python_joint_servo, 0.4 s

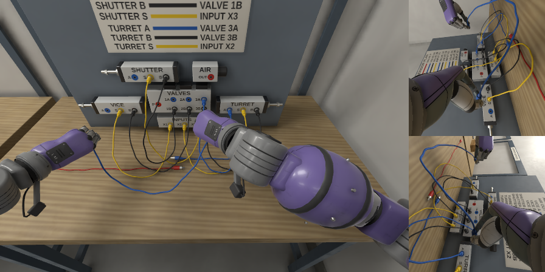R joints 66 33 -58 127 3 -69 -6, 530 -31 195, 78 -25 -58, 40 90 15, 1, tips 15 35 124, 16 58 126, 6 45 64, -10 43 57. L joints 12 73 -10 116 -38 -7 43, 528 322 160, 87 22 -43, -36 89 -27, 2, tips 15 -35 124, 16 -60 125, 7 -44 63, -10 -43 57. Torso joints 441. Base. Head 0 45. Camera 164 0 527, 71 0 -70, 0 -100 0
right.servo_j([1.159, 0.573, -1.020, 2.221, 0.053, -1.205, -0.106])
right.gripper.move(0.001)
right.move_thumb(0.015, 0.035, 0.124)
right.move_index(0.016, 0.058, 0.126)
right.move_middle(0.006, 0.045, 0.064)
right.move_ring(-0.010, 0.043, 0.057)
left.servo_j([0.210, 1.269, -0.175, 2.031, -0.669, -0.128, 0.742])
left.gripper.move(0.002)
left.move_thumb(0.015, -0.035, 0.124)
left.move_index(0.016, -0.060, 0.125)
left.move_middle(0.007, -0.044, 0.063)
left.move_ring(-0.010, -0.043, 0.057)
torso.move(0.441)
base.move(0.000, 0.000, 0.000)
head.move(0.000, 0.780)

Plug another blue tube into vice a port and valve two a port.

right.servo_j([1.325, 0.488, -1.114, 1.862, 0.305, -0.751, -0.289])
right.gripper.move(0.000)
right.move_thumb(0.017, 0.049, 0.120)
right.move_index(0.019, 0.043, 0.121)
right.move_middle(0.006, 0.045, 0.063)
right.move_ring(-0.010, 0.044, 0.056)
left.servo_j([0.720, 1.097, -0.397, 1.497, -0.762, 0.553, 0.746])
left.gripper.move(0.000)
left.move_thumb(0.016, -0.046, 0.120)
left.move_index(0.017, -0.048, 0.121)
left.move_middle(0.007, -0.045, 0.063)
left.move_ring(-0.010, -0.043, 0.056)
